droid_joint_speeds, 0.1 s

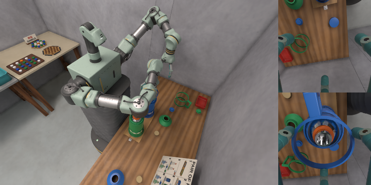R joints 92 -12 -79 95 -132 126 101, 345 158 304, 0 -1 -100, -79 61 -1, 109, tips 0 -67 148, 53 30 147, -53 29 147. L joints -22 126 33 120 -86 94 -145, 370 331 399, 0 0 -100, -95 -32 0, 120, tips 0 68 147, 59 -34 147, -59 -34 147. Torso joints 428. Base. Camera 548 -416 1025, -29 56 -78, 86 51 4

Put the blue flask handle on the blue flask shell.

[-0.23, 0.02, -0.17, 0.06, -0.14, -0.16, 0.09, 0.33, 0.000, 0.000, 0.000, 0.000, 0.000, 0.000, 0.000, 0.000, 0.000, 0.00, 0.00, 0.00, 0.00, 0.00, 0.00, 0.00, 0.15, 0.000, 0.000, 0.000, 0.000, 0.000, 0.000, 0.000, 0.000, 0.000, 0.000, 0.000, 0.000, 0.00]
